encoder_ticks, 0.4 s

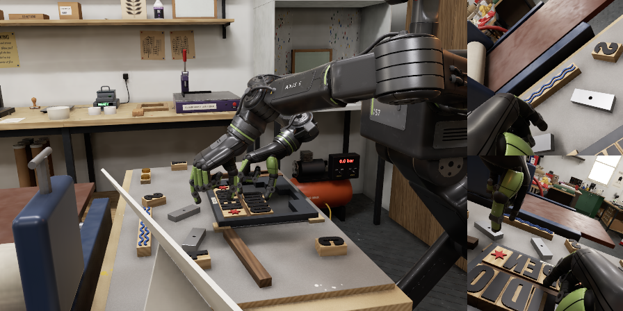R joints 82 28 -107 126 14 -79 121, 446 5 46, 28 34 -90, 96 -5 28, 35, tips 15 12 124, 15 80 125, 6 44 71, -10 41 61, -21 38 55. L joints 103 34 -110 101 61 -62 77, 558 119 86, -1 -1 -100, -100 1 1, 34, tips 15 -13 124, 15 -80 126, 6 -44 74, -10 -40 66, -22 -39 60. Torso joints 381. Base. Camera 657 906 386, -17 -95 -26, -98 18 -2
2985,2371,832,3487,2206,1153,3426,35,15,12,124,15,80,125,6,44,71,-10,41,61,-21,38,55,3218,2436,795,3193,2746,1339,2926,34,15,-13,124,15,-80,126,6,-44,74,-10,-40,66,-22,-39,60,381,0,0,2048

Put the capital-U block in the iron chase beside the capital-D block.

2995,2367,825,3478,2210,1160,3431,35,15,12,124,15,81,125,6,44,72,-10,41,63,-21,39,57,3217,2436,794,3193,2745,1339,2926,34,15,-13,124,15,-80,126,6,-44,74,-10,-40,66,-22,-39,60,382,0,0,2048
